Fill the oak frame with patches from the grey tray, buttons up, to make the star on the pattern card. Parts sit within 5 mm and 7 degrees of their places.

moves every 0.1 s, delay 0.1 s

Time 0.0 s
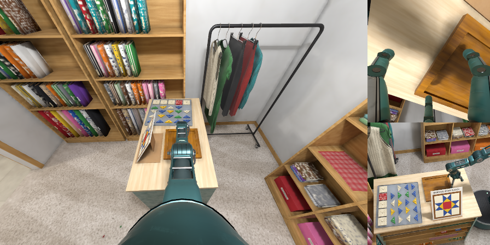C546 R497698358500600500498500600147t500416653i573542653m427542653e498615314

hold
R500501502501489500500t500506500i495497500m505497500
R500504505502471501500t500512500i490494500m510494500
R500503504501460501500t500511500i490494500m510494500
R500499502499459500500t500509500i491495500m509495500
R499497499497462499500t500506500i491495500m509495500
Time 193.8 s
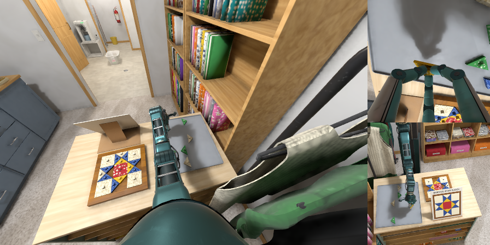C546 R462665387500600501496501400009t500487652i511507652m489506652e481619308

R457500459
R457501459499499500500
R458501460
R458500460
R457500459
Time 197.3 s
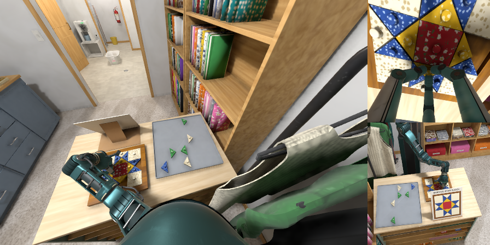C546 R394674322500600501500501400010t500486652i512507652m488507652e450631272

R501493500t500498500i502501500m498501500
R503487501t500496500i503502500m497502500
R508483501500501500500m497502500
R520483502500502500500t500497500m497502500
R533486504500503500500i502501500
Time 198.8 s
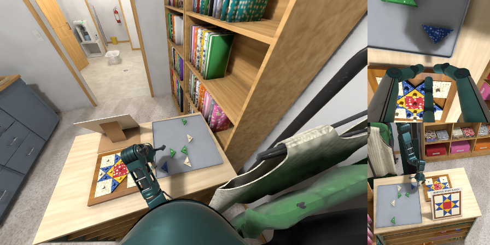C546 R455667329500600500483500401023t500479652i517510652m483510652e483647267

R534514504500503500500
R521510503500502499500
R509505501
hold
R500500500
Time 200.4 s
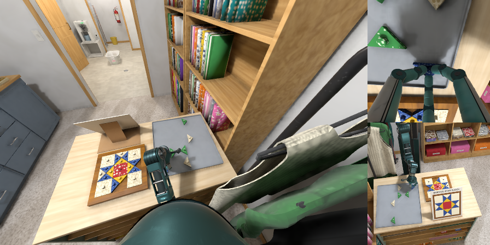C546 R471676331500600500478500402011t500487652i513507652m488507652e491650261

R493480497t500510495
R483479493500499500500
R473483489
R461488484500499500500
R453495480
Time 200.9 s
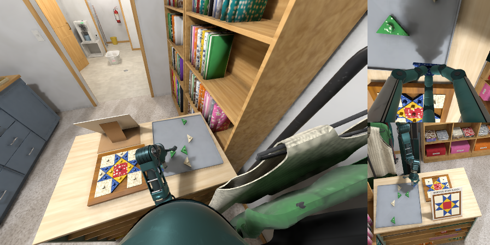C546 R464667328500600500479500402009t500488651i512507651m489506651e487649265

R449499478500499500500
R448500478499498500500
R448501478
R449502479500498501500
R454504481
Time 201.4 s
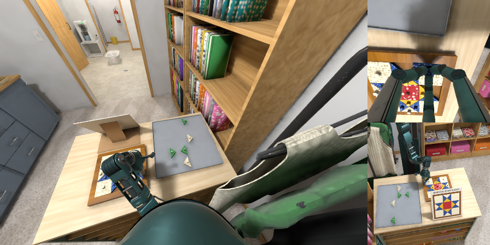C546 R438666316501600500481500402009t500488651i512507651m489506651e475646264

R461504483
R473504488499499500500
R483503493
R492501497
R498500499
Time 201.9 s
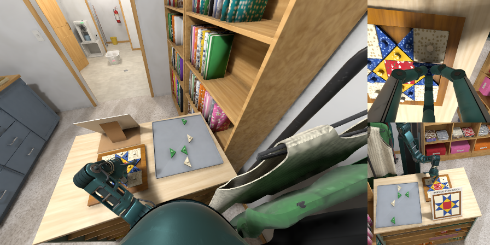C546 R420668309501600500483500401009t500488651i512507651m489506651e466643263

R500500500500500501500
hold
R501501500
R501506500
R500510501
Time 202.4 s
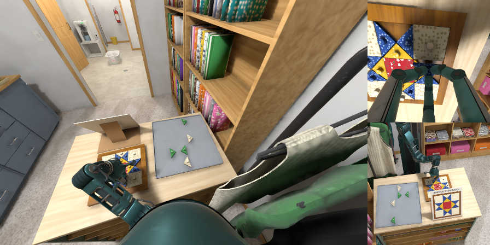C546 R419668309500600500483500401009t500488651i512507651m489506651e465643263

R500511501
R500509500
R500507499
R500506499
R500506499
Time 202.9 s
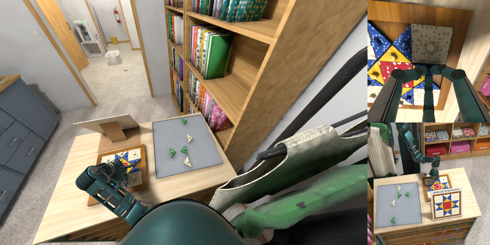C546 R419673309500600500483500401009t500488651i512507651m489506651e467644262

R500504500
R500502500
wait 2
R500501500t500505498i493496497m507496497
Rt500501500i499500500m501500500
Rt500499500i501500500m499500500
R500500500t500498500i501501500m499501500
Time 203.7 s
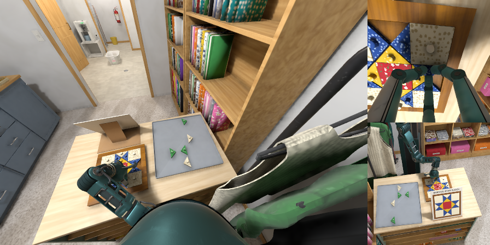C546 R419674309500600500483500401011t500487652i513507652m488507652e468645261

R500497500t500498500i502501500m498501500
R500493500t500497500i502501500m498501500
R503487501t500497499i503502499m497502499
R508484502500501500500t500497500i502501500m497502500
R519484507500502500500t500497500i502501500
R532486512500503500500t500498501i502501501m498501501
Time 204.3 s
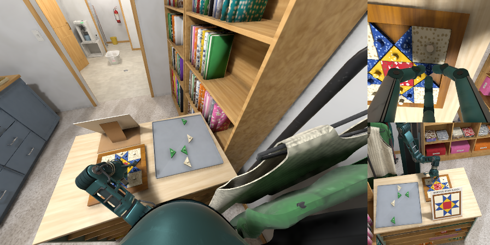C546 R420670309500600500483500401019t500483651i516509651m485509651e467644262

R546491516500504500500t500498501
R555496518500505500500
R559499520500506499500
R560500521500506499500
R559500521500506499500
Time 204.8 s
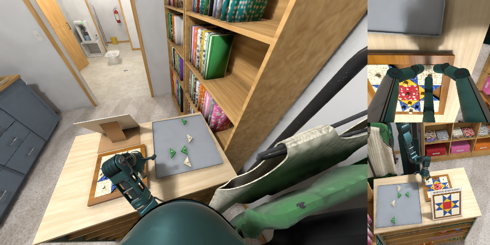C546 R445665317499600500475500403023t500480653i517510652m483510652e478647263

R559500520500506499500
R559500520500506499500
R560501520500506499500
R560504521501506500500
R558508521501505500500
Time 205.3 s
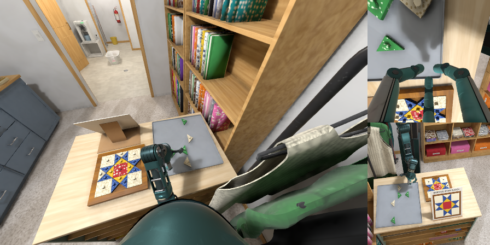C546 R477665328500600499464499407023t500480653i517510652m483510652e490649265

R553512518500505499500
R545514516500504499500
R532513512501503499500
R519510507501502499500
R508506503
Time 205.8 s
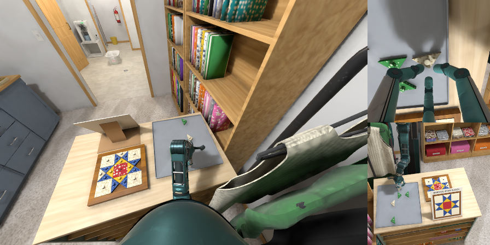C546 R503671337499600499457499410023t500480653i517510652m483510652e498649266

hold
R500500500
hold
R500501500t500503500i498499500m502499500
R500506500t500505500i496498500m504498500
R499512500t500505500
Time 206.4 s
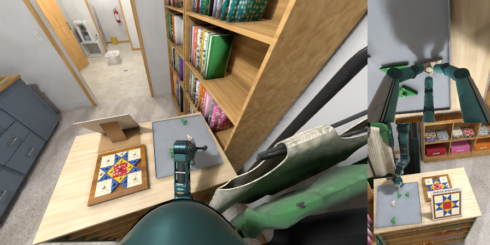C546 R505673338500600500456500410022t500480653i517510652m483510652e498649266

R499510500t500505500i496498500m504498500
R500505500t500504500i496498500m504498500
Rt500501499i499499499m501499499
R500501500t500504497i494496496m506497496
R500497500t500509495i488493493m511494493
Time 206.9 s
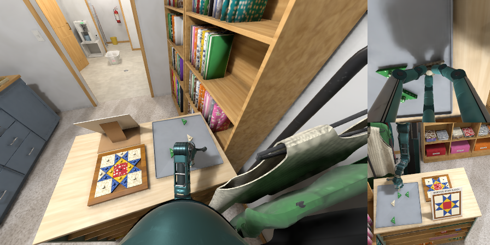C546 R505676338500600500456500410012t500486653i513508653m488507653e498650264

R500491500t500511494i486492492m513492492
R497484500t500509496i489493494m510494494
R492480499t500506497i491495495m508495496
R481479498
R468482498500501500500
